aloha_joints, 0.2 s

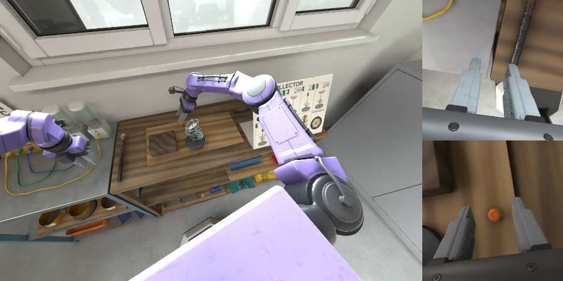R joints 102 22 46 51 -5 -66 124, 678 -157 79, 11 49 -86, 98 -22 0, 44. L joints 134 29 27 90 114 68 -3, 563 252 136, 5 0 -100, -22 -98 -1, 29. Torso joints 634. Camera 114 -35 621, 51 -29 -81, -48 -87 0
[2.335, 0.500, 0.477, 1.574, 1.985, 1.192, -0.052, 0.31, 1.774, 0.379, 0.806, 0.887, -0.093, -1.152, 2.156, 0.47, 0.634]

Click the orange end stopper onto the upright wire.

[2.335, 0.500, 0.477, 1.574, 1.985, 1.192, -0.052, 0.31, 1.709, 0.361, 0.799, 0.858, -0.098, -1.098, 2.106, 0.47, 0.634]
